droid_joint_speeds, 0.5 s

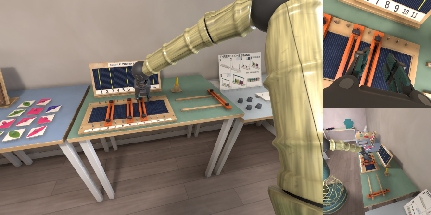R joints 134 15 40 100 103 43 69, 843 -22 83, 46 1 -89, 4 -100 0, 46. Torso joints 489. Base. Camera 136 -14 513, 80 -14 -59, -17 -99 0

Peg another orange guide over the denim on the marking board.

[0.11, 0.37, -0.11, 0.13, -0.04, 0.01, -0.28, 0.59, 0.000, 0.000, 0.000, 0.000]
